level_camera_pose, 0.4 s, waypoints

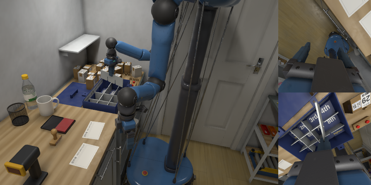R -155 631 1225, -1 100 1, 58 0 81, 3. L -19 639 624, 0 100 0, -38 0 93, 94. Base. Camera 1639, 3 53 85, 100 -6 0
R461658556499600501558500581003 L495660406500600500462500593094 B500500500

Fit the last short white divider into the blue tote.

R460658552499600501588500547000
